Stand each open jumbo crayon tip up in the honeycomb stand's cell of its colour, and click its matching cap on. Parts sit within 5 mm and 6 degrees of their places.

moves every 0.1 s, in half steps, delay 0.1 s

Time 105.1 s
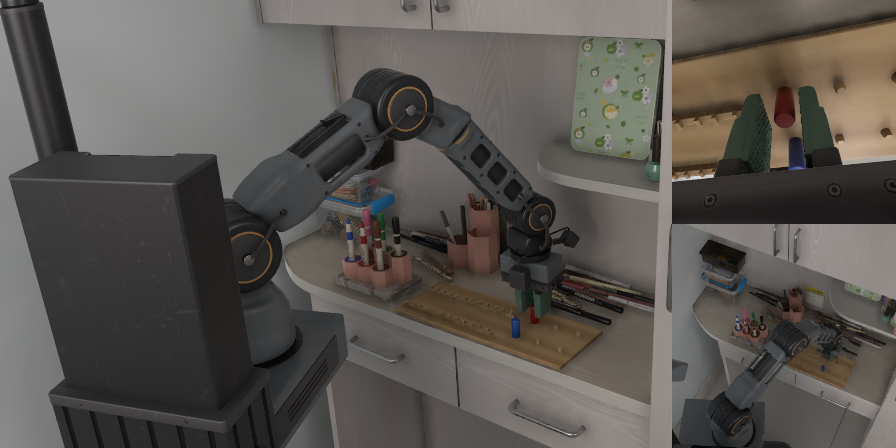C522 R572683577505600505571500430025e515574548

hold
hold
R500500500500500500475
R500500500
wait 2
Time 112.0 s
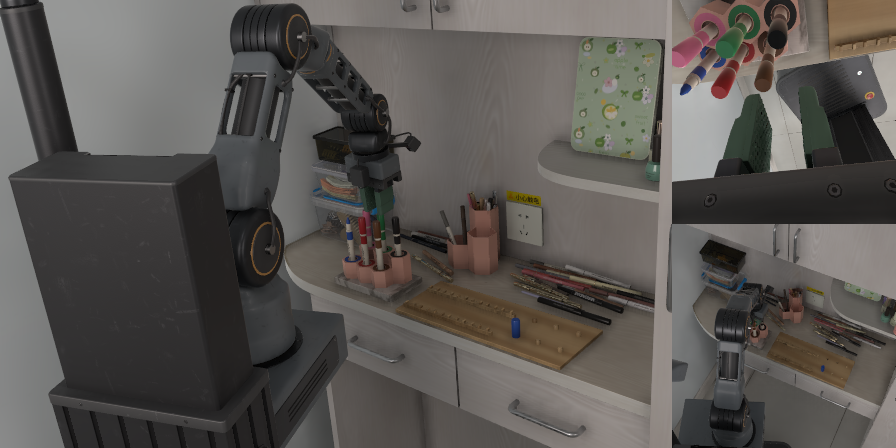C522 R508644620504600506571501430025e472545557

R565522418498500500500
R565520418496500501500
R563520418
R565522418496500503500
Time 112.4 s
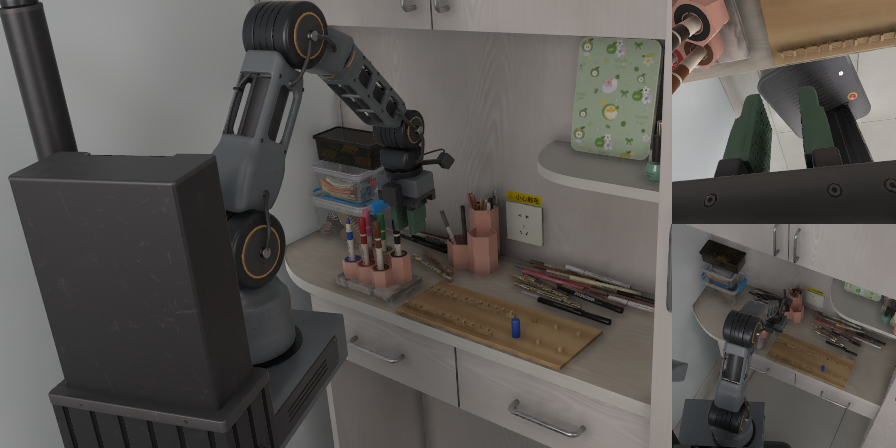C522 R522648602504600504571500430025e478544551

R565522418
R565522418
R563520418498500500500
R564524420496500501500
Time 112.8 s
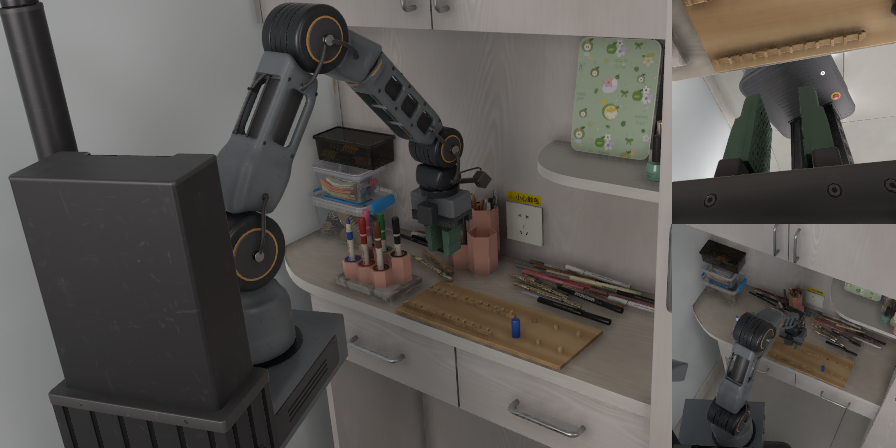C522 R536653585502600503571501430025e485545546

R566530424
R568540430498500500500
R568550440498500500500
R563566457
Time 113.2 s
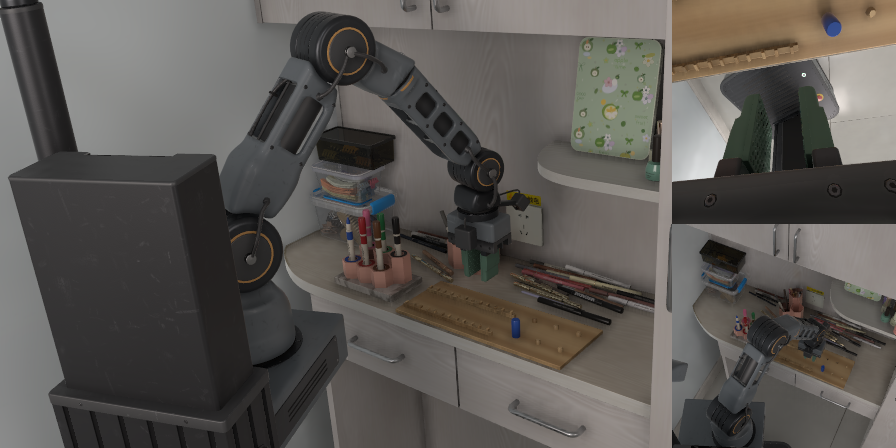C522 R550660569501600502571500430025e495549541

R556576475498500500500
R541570492
R525554503
R509530506
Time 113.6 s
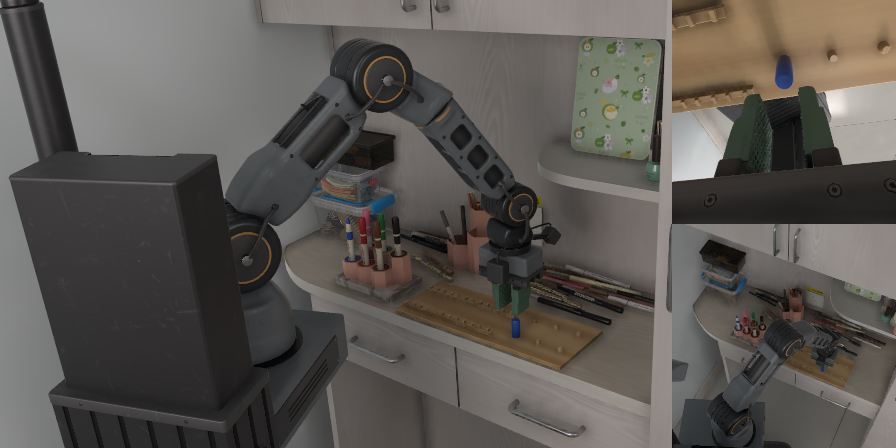C522 R560674565500600501571500430025e507560542

R503510505
hold
hold
R500520500
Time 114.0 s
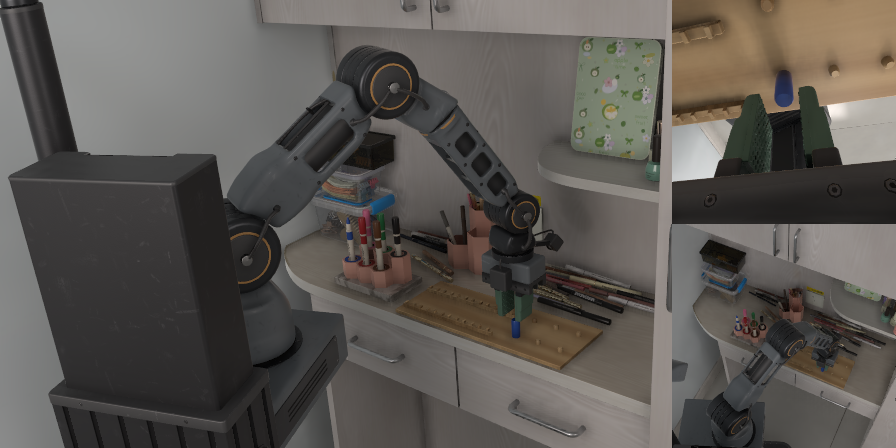C522 R561677566501600501571500430025e510563543

R500540500
R500548500
R500540500
R500522500
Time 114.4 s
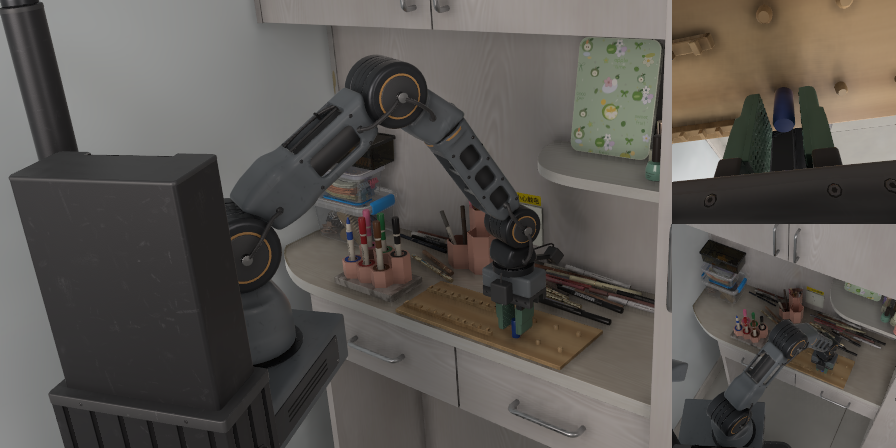C522 R561684566501600500571500430025e512567544

R500508500
hold
R500500500500500500475
hold
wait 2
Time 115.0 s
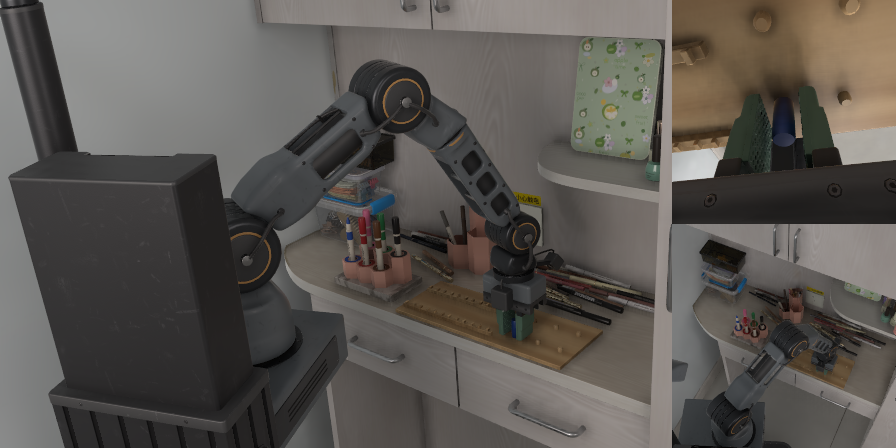C522 R561686566501600501571500430025e513569545

hold
hold
hold
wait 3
R500476500
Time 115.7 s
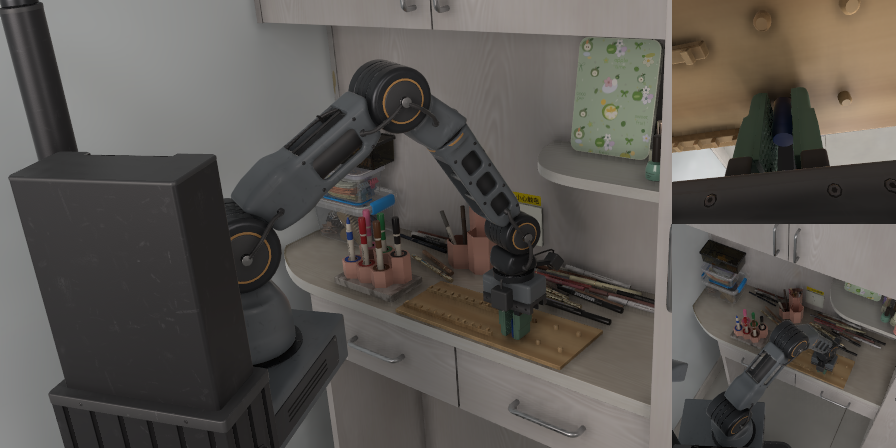C522 R561686566501600501571500430015e513569545

R498450500
R495422505
R486408513
R473408530
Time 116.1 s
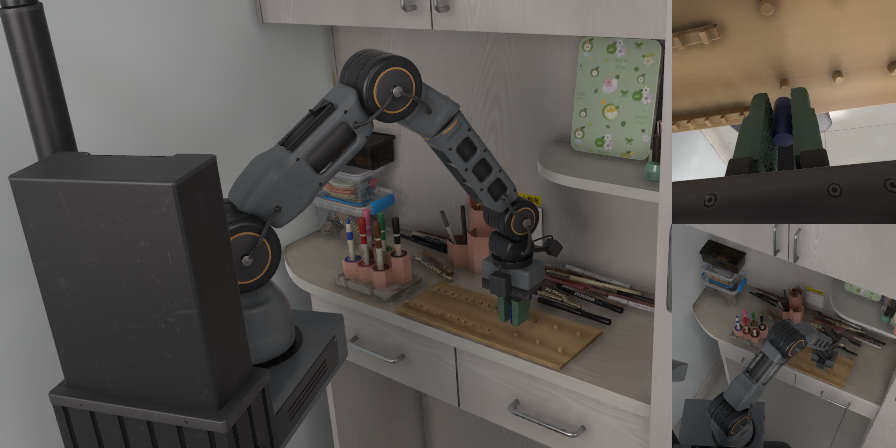C522 R561677566501600501571500430015e509563543

R458418545
R445438560
R436454568
R431468575
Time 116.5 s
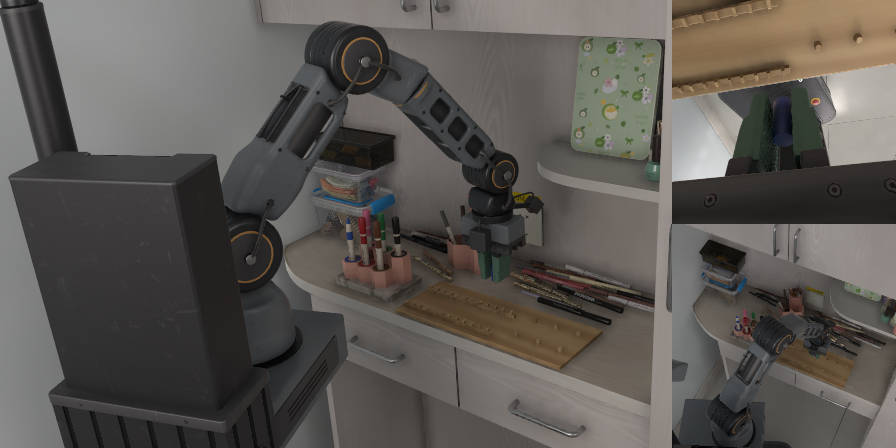C522 R552660575501600501571499430015e498552544

R429476575
R428480578
R428478578
R428478578
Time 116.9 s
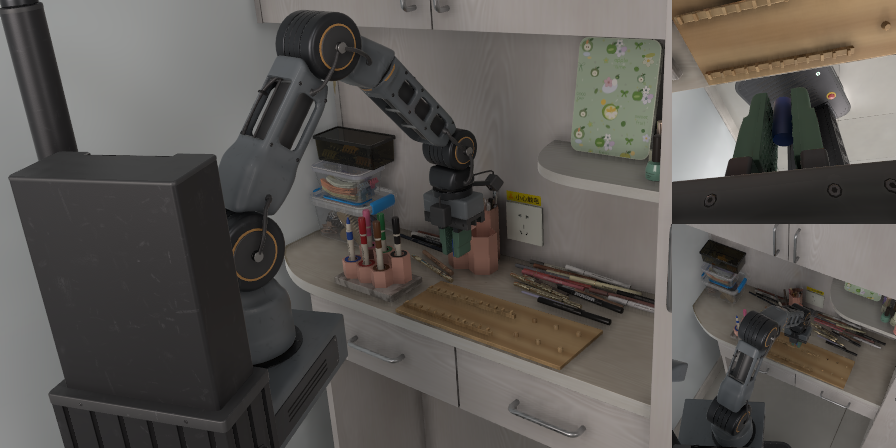C522 R538654590501600500571500430015e489548549

R429478575
R429480575
R428478578
R428478578
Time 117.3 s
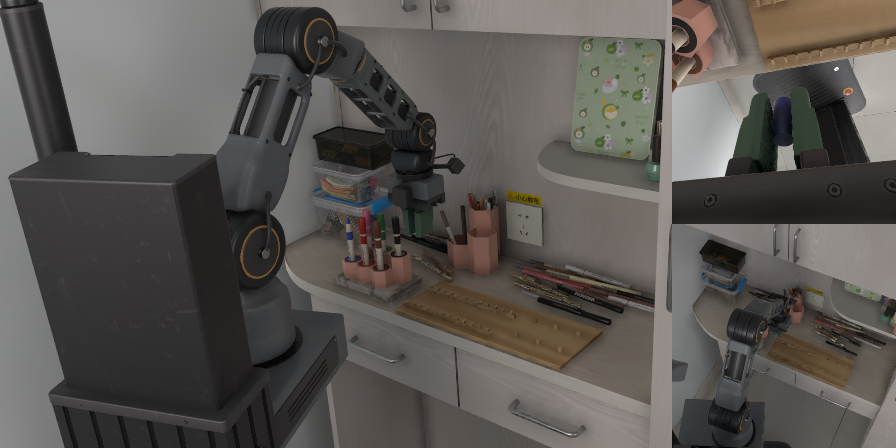C522 R522649606501600501571500430015e481547554

R428480578
R430486577
R428492578
R428502578
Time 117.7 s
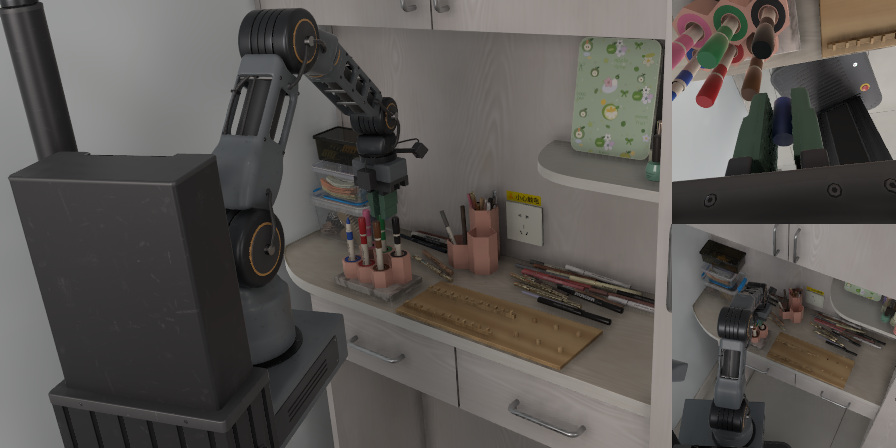C522 R507645622501600501571500430015e474548560

R431512573
R445518560
R460516543
R480510522
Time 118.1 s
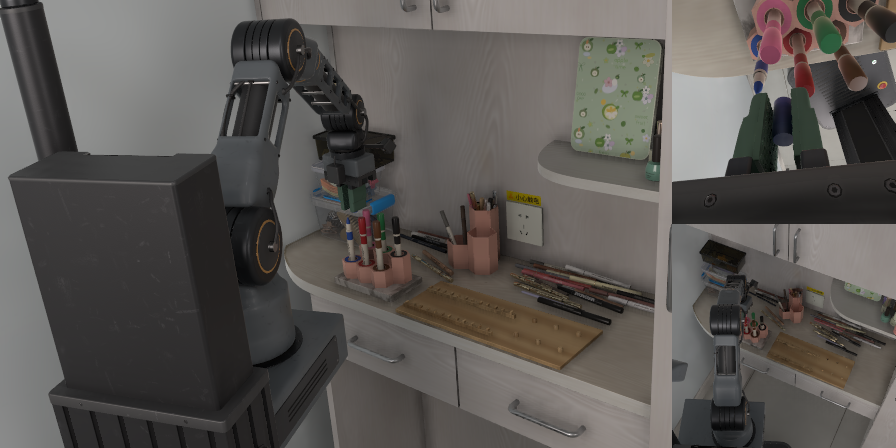C522 R493647637501600500571500430015e469553569

R493504507
hold
hold
hold
hold
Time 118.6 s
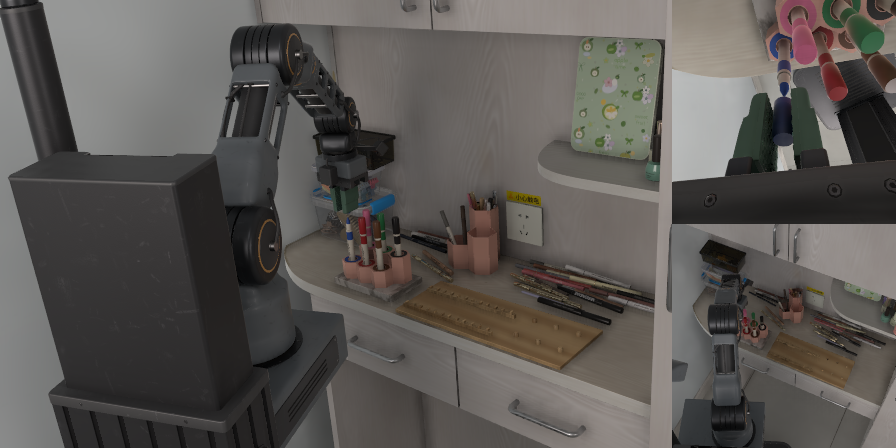C522 R490648640500600501571500430015e469554571

R502500500
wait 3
R500514500
R500530498
R500540498
R500538500
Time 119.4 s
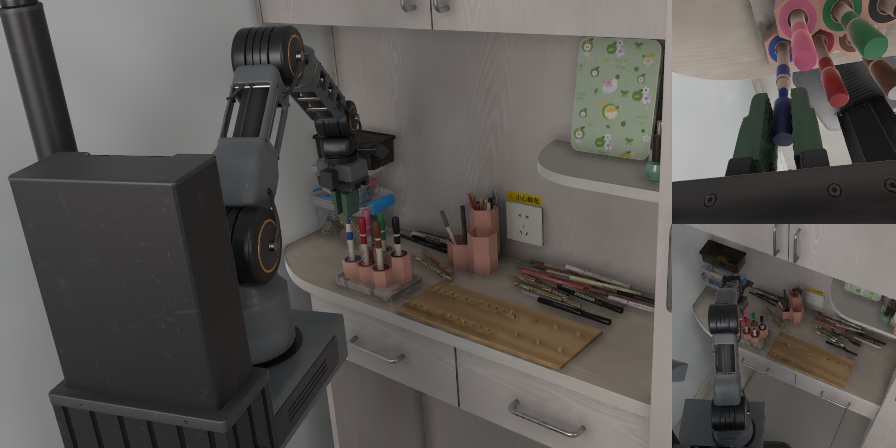C522 R490651640500600501571500430015e469556572

R500534500
R500532500
R500520500
R500512498
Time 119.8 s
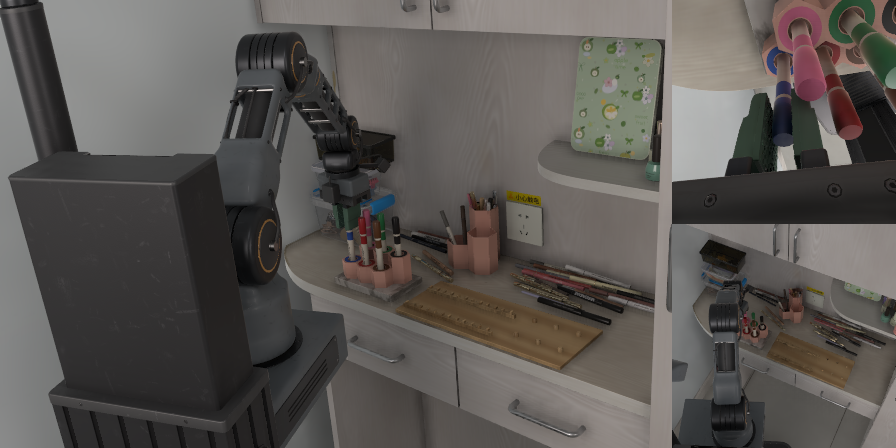C522 R490658640500600501571501430015e470558574

R500500498
R500490498
R500488500
R500490500
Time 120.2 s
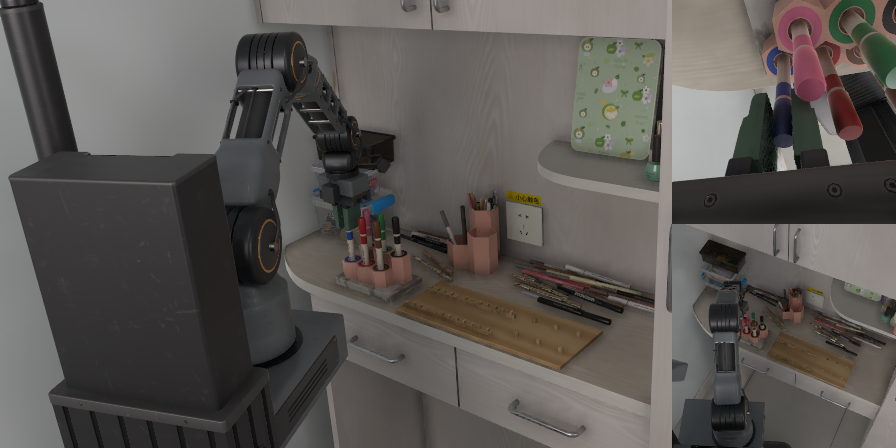C522 R490658640500600501571500430015e470558574

hold
hold
R500504500
R500510500500500500510
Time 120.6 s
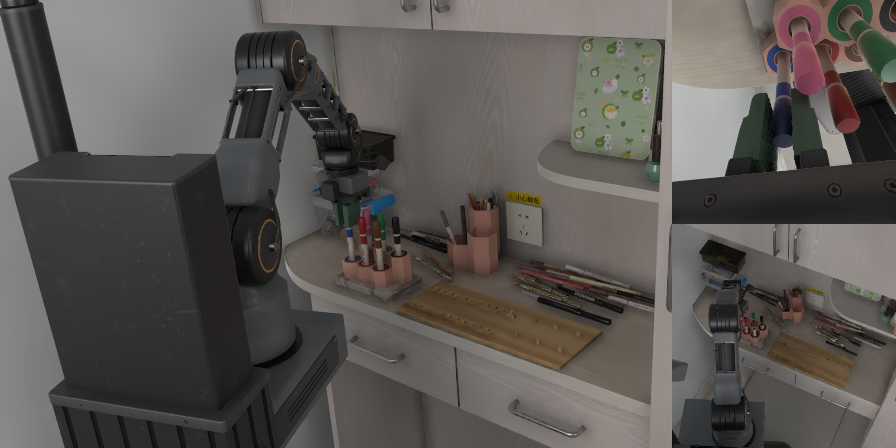C522 R490656640500600501571500430015e470558574

R500510500
hold
hold
hold
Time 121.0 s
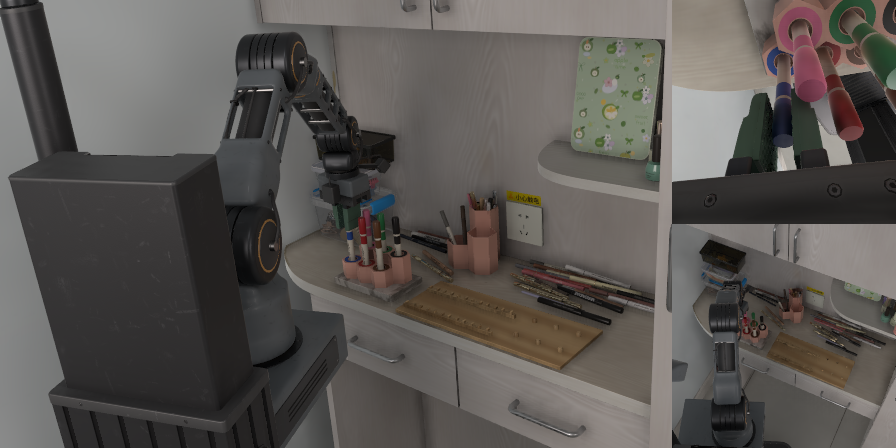C522 R490658640500600501571500430018e470558574

hold
hold
hold
R500476500
R499450496500500500540
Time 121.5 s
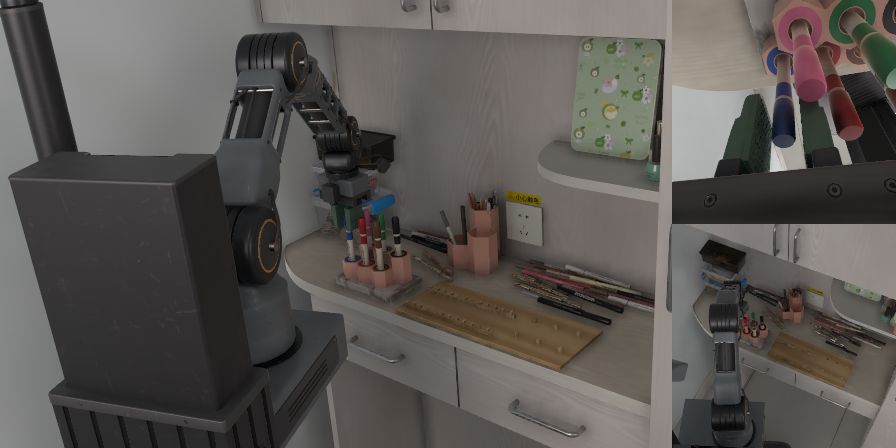C522 R490658640500600501571500430025e470558574

R498428480500500500540
R494426458500500500540
R491438433500500500540
R489456414500500500540
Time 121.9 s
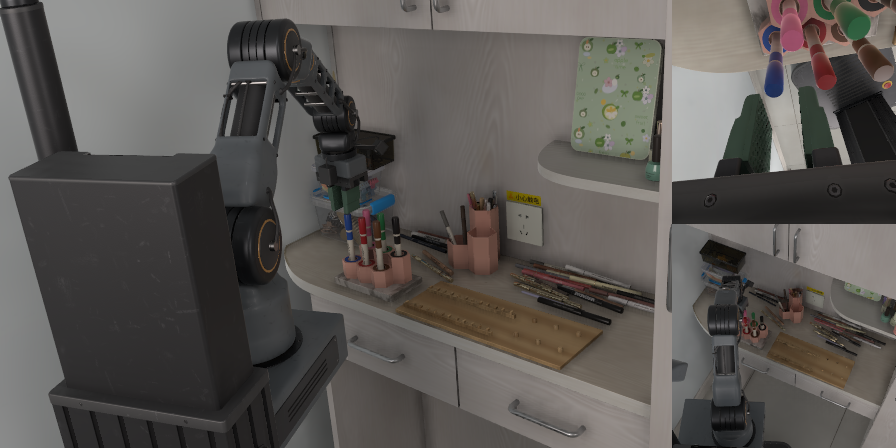C522 R490645636501600501571501430025e468551567

R490472420498500500540
R492482440498500500540
R496492468498500500540
R498498488500500500536
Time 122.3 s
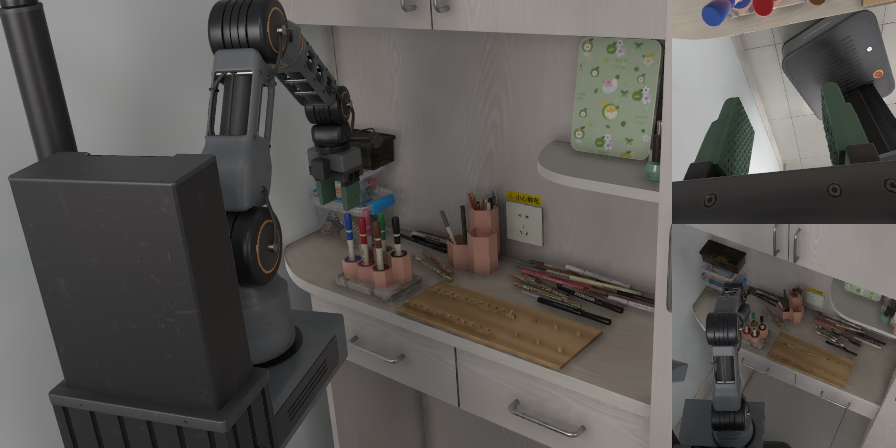C522 R488638620501600501571500430058e464541553

hold
hold
hold
hold
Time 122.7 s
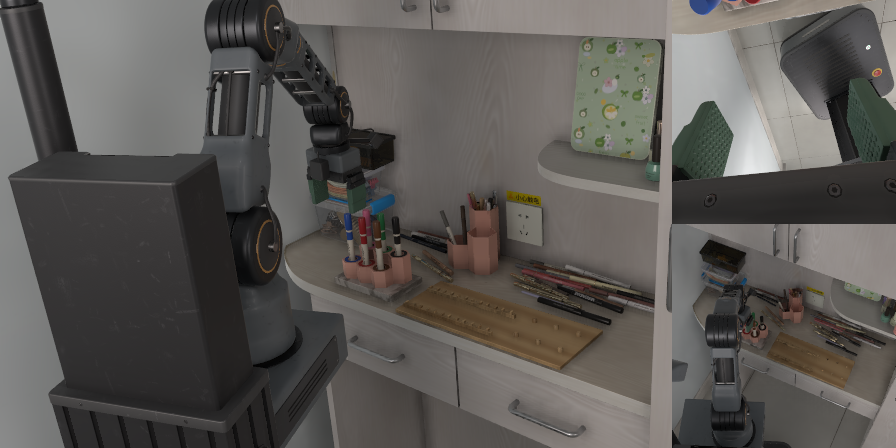C522 R487638619501600501571501430094e464541552

hold
hold
hold
hold
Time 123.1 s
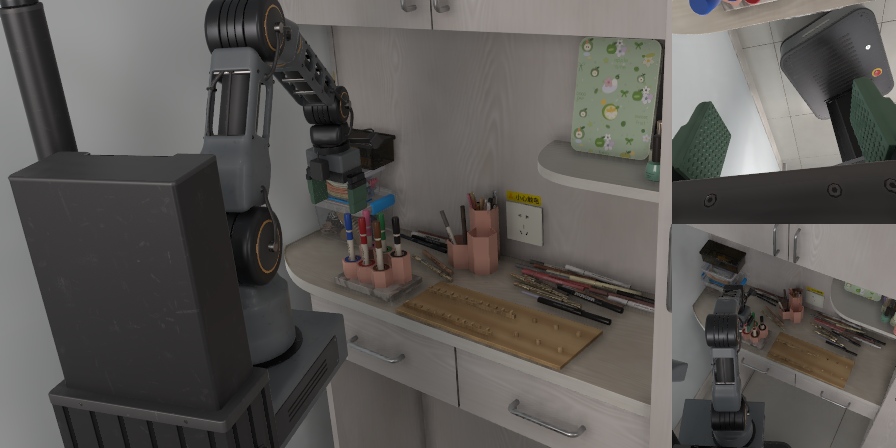C522 R487638619501600501571500430094e464541552

hold
hold
hold
